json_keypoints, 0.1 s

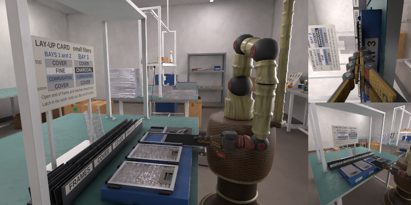R 388 -13 797, 62 -78 0, 0 0 -100, 0. Base. Camera 1150 582 1152, -63 -76 -17, -77 64 -2
{"arm": {"points": [313.3, 80.6, 797.3, 388.0, -13.4, 806.7, 387.9, -13.4, 786.7]}, "base": [0.0, 0.0, 0.000]}

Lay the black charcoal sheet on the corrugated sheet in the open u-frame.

{"arm": {"points": [310.7, 83.6, 798.9, 385.3, -10.4, 808.4, 385.2, -10.4, 788.4]}, "base": [-0.1, -0.1, 0.000]}
